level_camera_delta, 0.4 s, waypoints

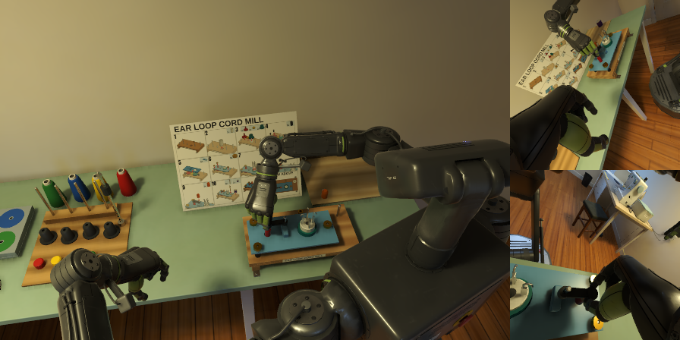R 9 872 647, 2 100 -4, -30 -4 -95, 8, tips 17 30 124, 17 62 125, 6 45 63, -10 43 56, -22 42 50. L -254 774 404, 1 100 0, -61 0 -79, 25, tips 15 -19 125, 15 -74 125, 7 -44 74, -10 -40 66, -21 -39 60. Base. Camera 1770, -2 71 70, 100 3 0

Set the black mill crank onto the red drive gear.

R500512500499500499492t501520493i502480493m500500500r500499501l500500500 L500500500500500500499t500500500m500500500r500500499l499500500 B500500500
